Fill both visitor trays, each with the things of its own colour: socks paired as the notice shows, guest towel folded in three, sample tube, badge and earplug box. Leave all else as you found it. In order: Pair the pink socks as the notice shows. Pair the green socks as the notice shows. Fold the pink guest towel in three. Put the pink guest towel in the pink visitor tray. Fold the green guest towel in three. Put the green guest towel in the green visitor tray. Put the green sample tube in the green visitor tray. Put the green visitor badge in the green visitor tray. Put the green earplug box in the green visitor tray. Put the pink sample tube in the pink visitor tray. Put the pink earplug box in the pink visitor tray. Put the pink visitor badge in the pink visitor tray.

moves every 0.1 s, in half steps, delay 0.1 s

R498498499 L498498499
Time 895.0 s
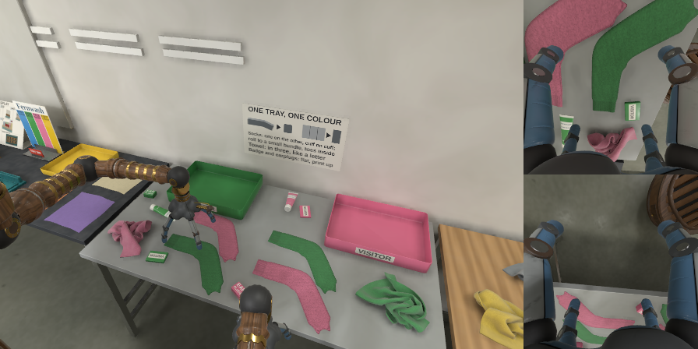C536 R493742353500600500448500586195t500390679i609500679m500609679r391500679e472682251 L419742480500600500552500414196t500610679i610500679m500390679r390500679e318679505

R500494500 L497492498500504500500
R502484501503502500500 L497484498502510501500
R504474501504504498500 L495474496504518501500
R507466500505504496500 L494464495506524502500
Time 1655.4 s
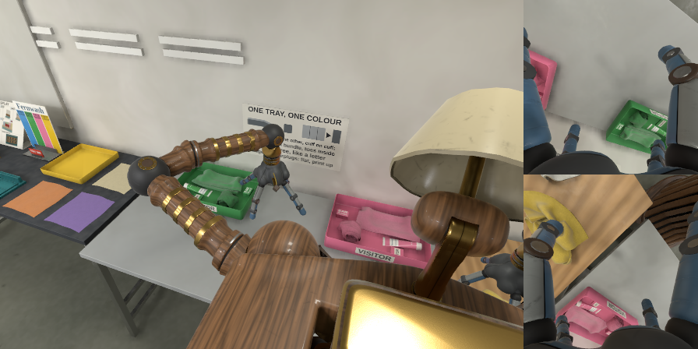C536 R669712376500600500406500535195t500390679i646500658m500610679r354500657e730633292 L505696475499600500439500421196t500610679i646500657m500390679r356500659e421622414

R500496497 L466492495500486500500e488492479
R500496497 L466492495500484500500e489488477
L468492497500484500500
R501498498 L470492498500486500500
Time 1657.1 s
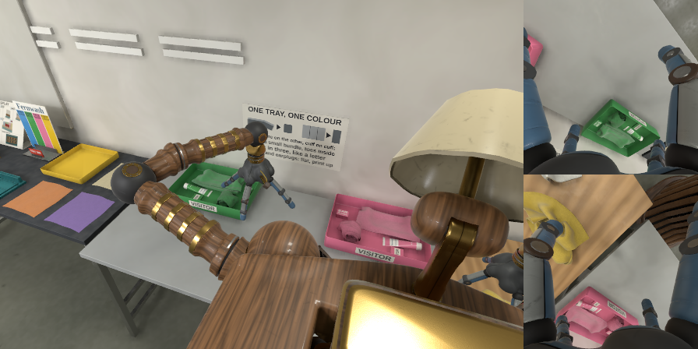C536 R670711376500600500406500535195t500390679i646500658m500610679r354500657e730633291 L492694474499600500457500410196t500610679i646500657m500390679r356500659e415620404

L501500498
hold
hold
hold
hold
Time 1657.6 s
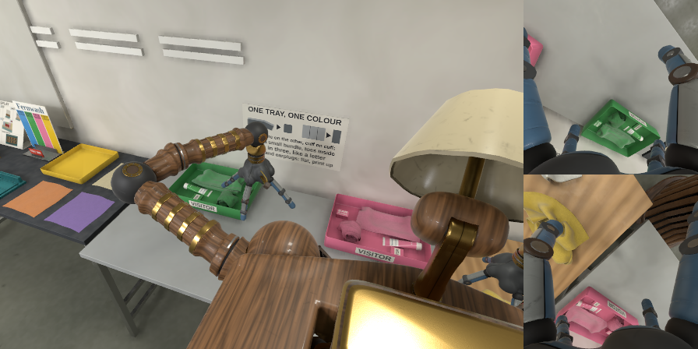C536 R670711376500600500406500535195t500390679i646500658m500610679r354500657e730633291 L492694474499600500457500410196t500610679i646500657m500390679r356500659e415620404

hold
L500498497
hold
hold
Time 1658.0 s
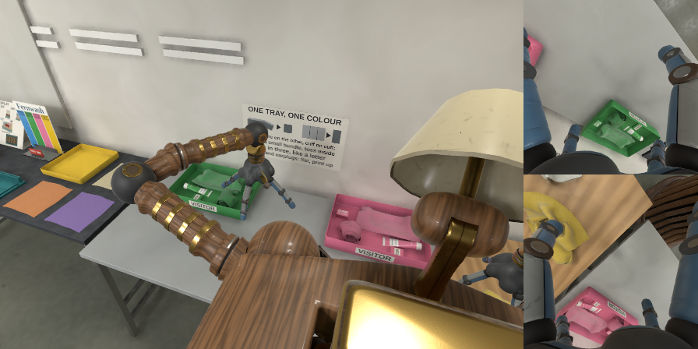C536 R670711376500600500406500535195t500390679i646500658m500610679r354500657e730633291 L492694474499600500457500410196t500610679i646500657m500390679r356500659e415620404

hold
hold
hold
hold
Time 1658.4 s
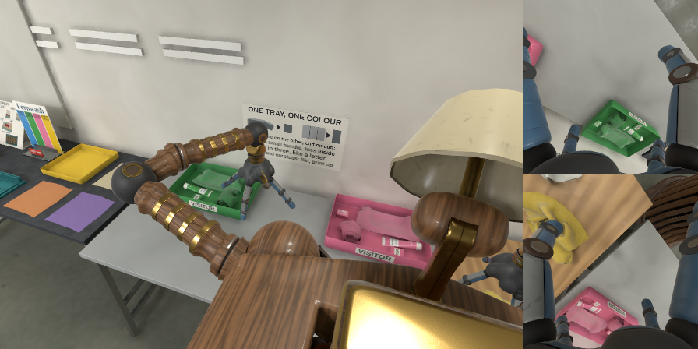C536 R670711376500600500406500535195t500390679i646500658m500610679r354500657e730633291 L492694474499600500457500410196t500610679i646500657m500390679r356500659e415620404

done
